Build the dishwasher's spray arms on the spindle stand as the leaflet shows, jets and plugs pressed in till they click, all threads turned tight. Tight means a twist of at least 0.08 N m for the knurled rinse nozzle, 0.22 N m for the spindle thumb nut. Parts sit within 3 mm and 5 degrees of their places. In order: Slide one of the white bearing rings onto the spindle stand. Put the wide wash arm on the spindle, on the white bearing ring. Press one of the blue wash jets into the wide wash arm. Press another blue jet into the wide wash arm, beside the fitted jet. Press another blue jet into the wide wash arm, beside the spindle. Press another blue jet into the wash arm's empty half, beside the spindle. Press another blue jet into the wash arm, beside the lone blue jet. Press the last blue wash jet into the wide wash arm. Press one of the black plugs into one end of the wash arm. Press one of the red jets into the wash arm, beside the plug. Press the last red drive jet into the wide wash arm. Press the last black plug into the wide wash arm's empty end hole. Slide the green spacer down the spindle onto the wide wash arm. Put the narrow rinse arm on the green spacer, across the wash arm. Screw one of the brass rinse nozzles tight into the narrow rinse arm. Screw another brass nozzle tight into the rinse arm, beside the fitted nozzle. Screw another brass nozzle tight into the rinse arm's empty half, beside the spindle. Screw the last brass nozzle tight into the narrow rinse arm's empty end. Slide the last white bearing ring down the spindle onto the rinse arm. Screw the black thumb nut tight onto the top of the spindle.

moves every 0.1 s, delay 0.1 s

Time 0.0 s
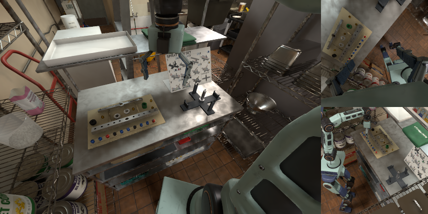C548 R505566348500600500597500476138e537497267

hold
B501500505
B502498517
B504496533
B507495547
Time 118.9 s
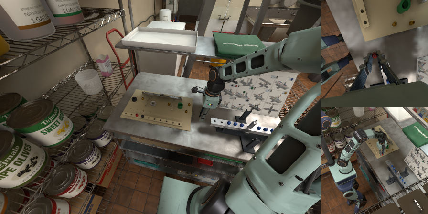C548 R563634356499600500523500597017e571510288

R553489491
R553488491
R554488491
R553489491
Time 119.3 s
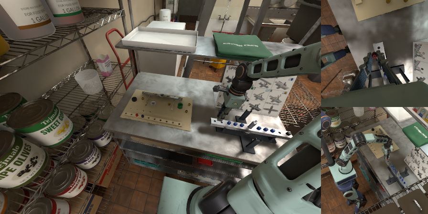C548 R587628352499600500523500597017e578510280

R552489491
R553488491
R554488491
R554489491
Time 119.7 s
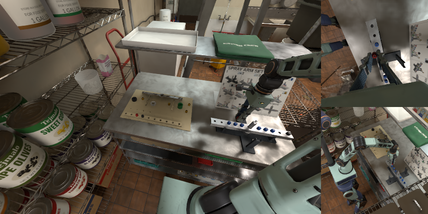C548 R610623348499600500523500597017e584511275

R554490491e521512493
R553494491
R552503492
R551513492
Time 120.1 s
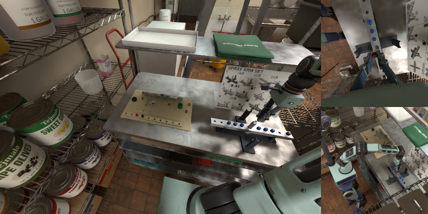C548 R634620344499600500523500597017e593517272

R551520492500501499500
R550523492
R548524492
R544523493
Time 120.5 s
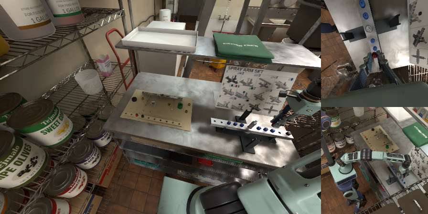C548 R656629340499600499524501597017e605528274

R533519495
R520514497
R508507499
hold
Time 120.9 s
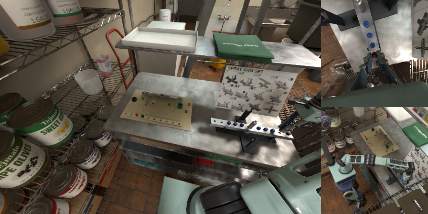C548 R668636338499600499524501597017e612539276

R500499501
hold
hold
R500500500
hold
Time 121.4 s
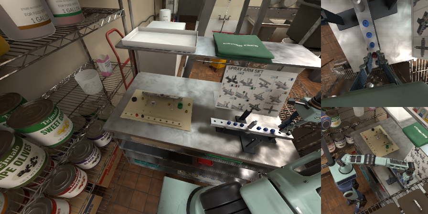C548 R669636338500600500524500597017e612539276

hold
R504505499
R507509498
R506510499
R502509499
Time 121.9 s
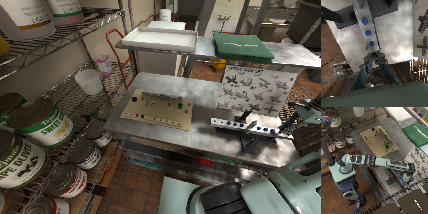C548 R670639337500600500524501597017e613541276

R500507500
R500506500
R500504500
hold
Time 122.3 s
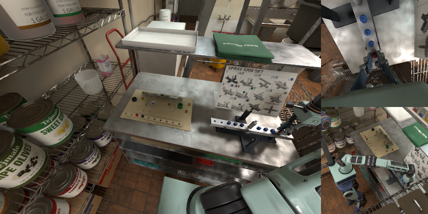C548 R671642337500600500524500597017e614542277

hold
R500504500
R500507500
R500508500
R500511500
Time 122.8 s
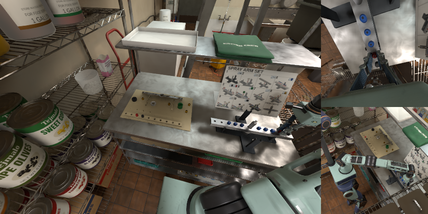C548 R671642337500600500524500597017e615543277

R500512500
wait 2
R500510500
R500507500
R500503500
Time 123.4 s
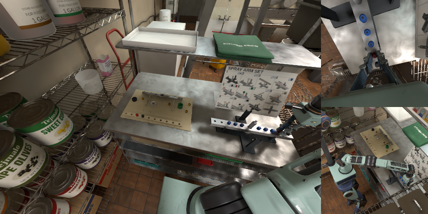C548 R671643338500600500524500597017e615543277

R500499500
R500496500
R500495500
hold
